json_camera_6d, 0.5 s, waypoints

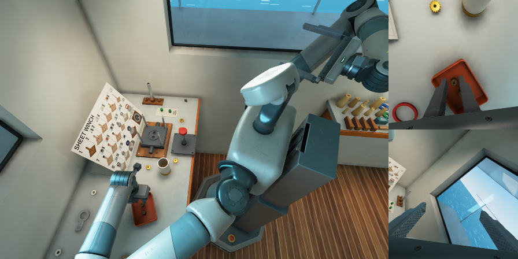R 345 -285 652, -71 -53 46, 48 -85 -23, 128. L -246 326 877, 1 56 83, 100 7 -6, 26. Base. Camera 1783, 0 -57 -82
{"right": {"position": [0.345, -0.285, 0.652], "rotation": [-0.511, -0.056, -0.858, 0.479, -0.847, -0.231], "gripper": 0.128}, "left": {"position": [-0.246, 0.326, 0.877], "rotation": [0.091, -0.823, 0.561, 0.996, 0.071, -0.056], "gripper": 0.026}, "base": [0.000, 0.000, 0.000]}

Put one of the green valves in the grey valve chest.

{"right": {"position": [0.345, -0.286, 0.654], "rotation": [-0.511, -0.057, -0.858, 0.479, -0.847, -0.229], "gripper": 0.128}, "left": {"position": [-0.238, 0.138, 0.963], "rotation": [-0.007, -0.827, 0.563, 1.000, -0.009, 0.000], "gripper": 0.034}, "base": [0.000, 0.000, 0.000]}
